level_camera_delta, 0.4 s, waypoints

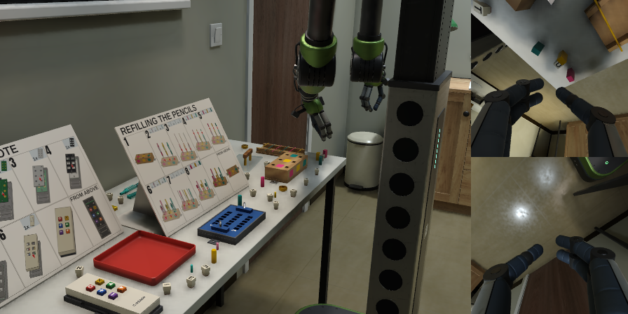R 551 464 2059, 0 100 0, -87 0 -49, 18, tips 0 -18 146, 12 17 146, -12 17 147. L 319 510 1798, 39 91 -10, -21 20 96, 17, tips 0 18 146, 12 -16 146, -12 -16 146. Base. Camera 604, 0 31 95, 100 -1 0

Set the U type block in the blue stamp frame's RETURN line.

R499505500500500500501t500500500i500500500m500501500 L499565503501505503501t500500500i500500500m500500500 B500500500
